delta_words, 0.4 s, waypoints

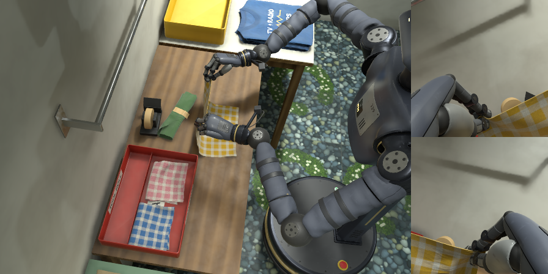R 49 1142 1005, -64 64 -42, -74 -67 11, 0, tips 14 39 126, 24 49 125, 8 51 127, -10 43 56, -22 42 51. L 19 1140 792, -59 71 38, 74 67 -10, 0, tips 14 -38 125, 24 -47 125, 7 -50 126, -10 -43 56, -22 -42 51. Base. Camera 2099, 3 84 54, 100 -3 0

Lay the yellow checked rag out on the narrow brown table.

R left 17 down 29 away 2 tipaway 0t502518494i498495498m498492496r500500500l500500500 L left 18 down 29 away 2 tipaway 0t502484494i498505498m498508496r500500500l501501501 B500500500
